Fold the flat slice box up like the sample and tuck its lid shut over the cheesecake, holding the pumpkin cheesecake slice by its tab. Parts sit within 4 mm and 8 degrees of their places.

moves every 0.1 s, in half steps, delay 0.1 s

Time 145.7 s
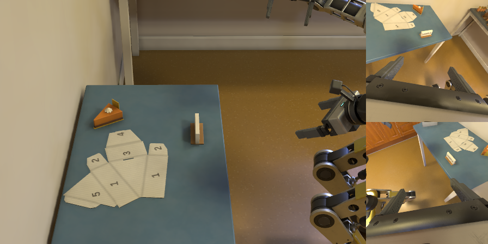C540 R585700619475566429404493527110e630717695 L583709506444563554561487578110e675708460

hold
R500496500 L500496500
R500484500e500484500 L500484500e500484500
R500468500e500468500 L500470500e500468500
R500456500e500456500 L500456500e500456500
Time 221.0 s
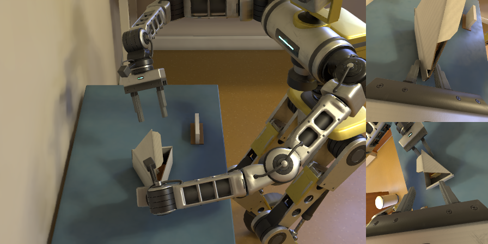C540 R482728531523582447407535512059e494692627 L485763497491566575599500512034e559719475

R498516446518496492500
R507538438
R510544443
R507536456500500500491
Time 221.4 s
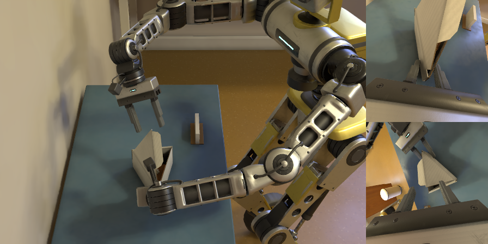C540 R482732519531586461409539514059e496691605 L485763497491566575599500512034e560719475

R501522478
R498514496499502503500
R499514507495502509500
R500518511493500514500
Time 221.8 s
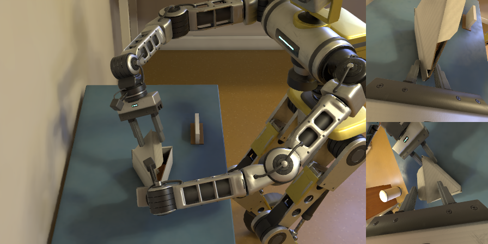C540 R483736515530587460409539514050e496692602 L485763497491566575599500512034e560719475

R501520513494500516500
R498522514492500517500
R495522513491502515500
R493524514494502516500e495500533
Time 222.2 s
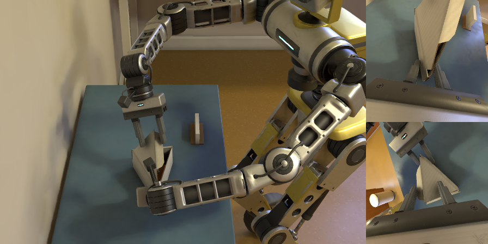C540 R483738516521587455405529512050e495693610 L485763497491566575599500512034e559719475

R490524513496502515500
R492516508494500516492
R498510505496496521500
R501504502497490528484
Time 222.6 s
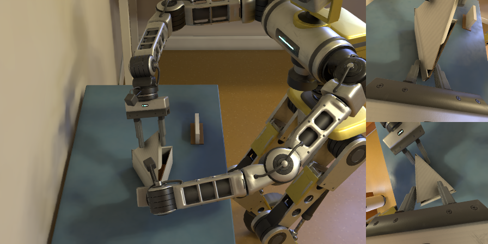C540 R483742518510586450402518511050e494694616 L485763497491566575599500512034e560719475

R503506501498488531500
R504512505498490529500
R504514505492496527500
R507514506487502525500
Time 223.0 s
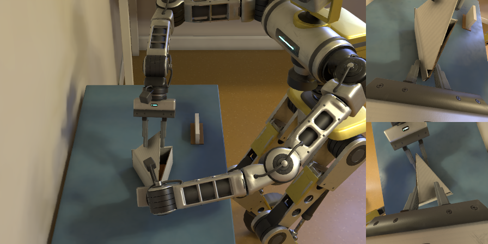C540 R484742519495585448400496503034e494692619 L485763497491566575599500512034e559719475

R511516504481506521500
R514516502479508516500
R514514502481508506500
R513512501482508499500
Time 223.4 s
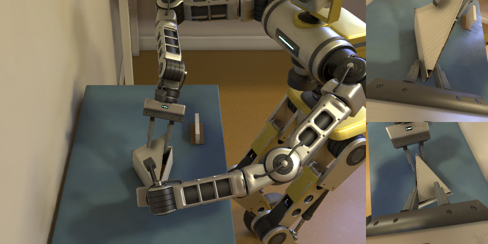C540 R485745519480576438402480507035e494695625 L485763497491566575599501512034e559719475

R513512501481508491500
R515514500481508487500
R513514501488504488507
hold
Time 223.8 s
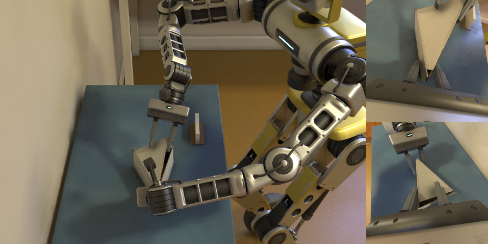C540 R487746520476565428403482516038e495702631 L485763497491566575599500511034e559719475

hold
L499508498
hold
hold
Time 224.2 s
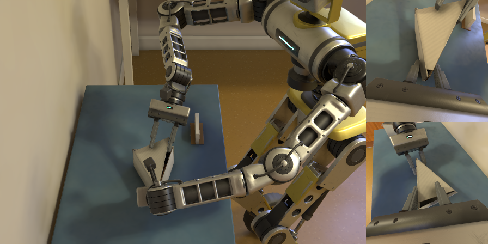C540 R487746520476565427403482516038e495702631 L485763497491566575599500511034e559719475

R504502500516498491500e492464477
R500494500529494492500
R494492501531492497500
R488498503523492507500
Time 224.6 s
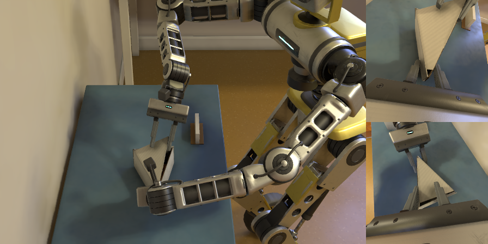C540 R487745520481575437402483510035e494694625 L485763497491566575599500512034e559719475

R491504504507494516500
R497506503498498514500 L502508499499500498504
hold
hold
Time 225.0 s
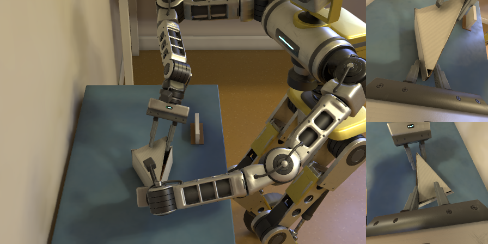C540 R486746520476575438404474507034e494693625 L485763497490566575599501512033e560719475

hold
R500500500 L500500500500500500500
hold
hold
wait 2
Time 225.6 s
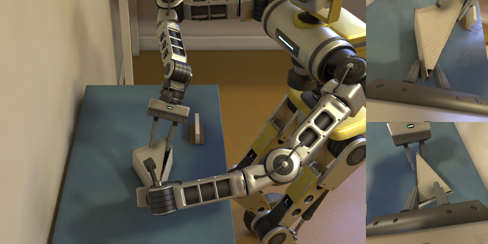C540 R486746520476575439404475507035e494693625 L485763497490566575599501512033e560719475

R499504498498498505500
R499508498495496509500
R502508499492500506500
R506508499489504500500
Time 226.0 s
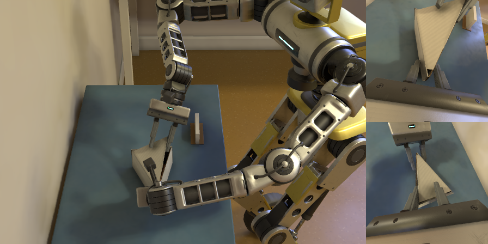C540 R486746520474573436405471506035e494694626 L485763497490566575599501512033e560719475

R508508499488504497500
R508506499489504494500
R510506498489506490500
R510506498489506485500
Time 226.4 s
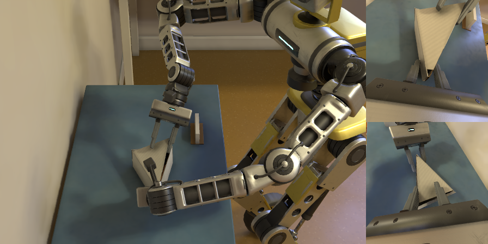C540 R487747520472567432404473512036e494698628 L485763497491566575599501512033e560719475

R508506499493502488500
hold
R505506498500500496507
hold
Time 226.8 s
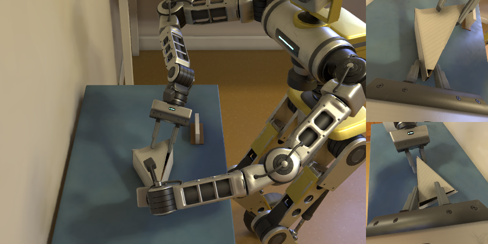C540 R488747520474566429404477514037e495701630 L485763497491566575599501512033e560719475

hold
hold
hold
R510502498505500487521 L498500501500498500510
R514500498512500482500 L498500501500498500508
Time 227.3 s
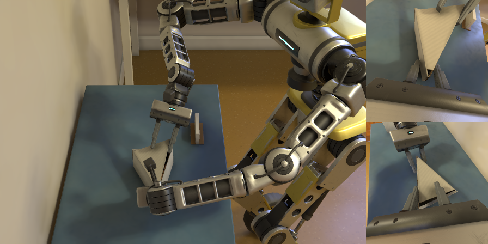C540 R488748520475566430403478514051e495701630 L485763497491566575599501512033e560719475

R508496499508500488500
R504500498502500495500
R498504501494504496500
R498508501487504495500
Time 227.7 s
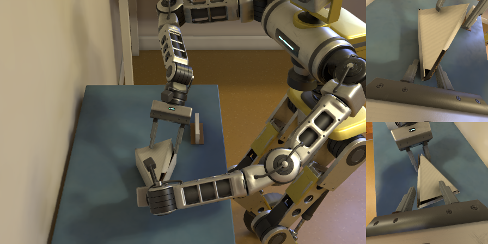C540 R490747519479571432402485514058e494698628 L485763497490566575599501512041e560719475

R499510503484504494500e506524519
R501510502486504493500e505520517
R499512503491504495500e504514509
hold
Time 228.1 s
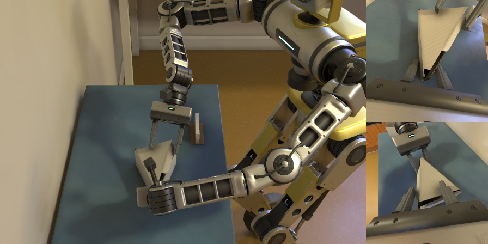C540 R490747519480563425402489518059e495702631 L485763497490566575599501512041e560719475

hold
R499510503
hold
hold
L497502499
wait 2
